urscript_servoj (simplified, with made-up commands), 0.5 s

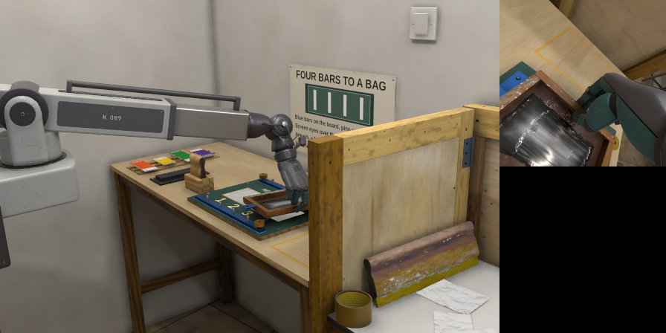R joints 16 79 184 -24 -74 80, 692 -238 58, 0 23 -97, 0 -97 -23, 10, tips 17 34 122, 23 60 122, 7 58 123, -8 28 65, -17 31 57. Torso joints 704. Base. Camera -258 -1422 645, 53 79 -29, 82 -57 -4
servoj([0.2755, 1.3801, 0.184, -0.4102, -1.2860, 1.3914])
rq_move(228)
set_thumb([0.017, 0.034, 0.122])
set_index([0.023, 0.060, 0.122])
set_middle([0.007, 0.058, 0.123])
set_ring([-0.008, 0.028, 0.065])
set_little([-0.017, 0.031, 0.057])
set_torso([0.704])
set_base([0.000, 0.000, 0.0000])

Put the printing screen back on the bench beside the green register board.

servoj([0.3309, 1.4050, 0.193, -0.4009, -1.2787, 1.3181])
rq_move(255)
set_thumb([0.017, 0.056, 0.112])
set_index([0.022, 0.052, 0.120])
set_middle([0.006, 0.045, 0.116])
set_ring([-0.008, 0.028, 0.063])
